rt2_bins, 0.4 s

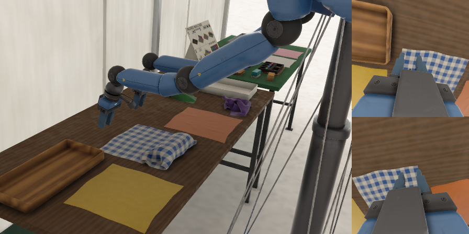R 708 -151 913, 26 -2 -97, -9 -100 0, 33. L 727 104 914, 26 -2 -97, -8 -100 0, 32. Base. Camera -81 1452 1632, 32 -86 -40, -92 -38 7

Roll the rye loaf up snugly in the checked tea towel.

0 128 128 100 128 128 128 166 128 128 100 128 128 128 168 128 128 128
